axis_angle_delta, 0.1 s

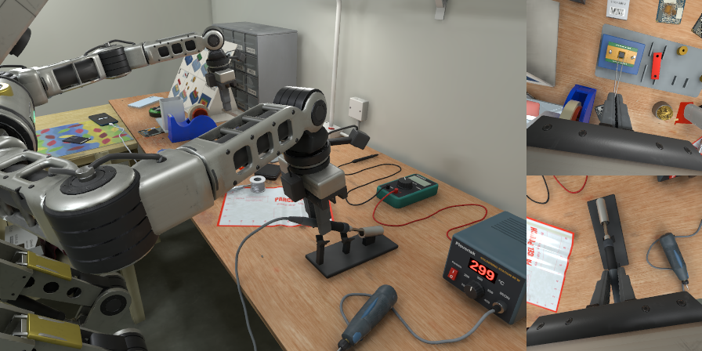R 495 -411 96, 23 0 -97, 0 -100 0, 15. L 624 250 105, 14 0 -99, -1 -100 0, 1. Base. Camera 159 -834 460, 43 78 -46, 87 -49 -2

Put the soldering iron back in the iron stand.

right position: 1.6 0.0 -1.4; rotation: -0.04 -1.00 0.00 3.4; gripper: 0.0
left position: 0.0 0.1 0.0; rotation: -0.03 -0.38 0.93 0.1; gripper: 0.0
base: 0.0 0.0 0.0
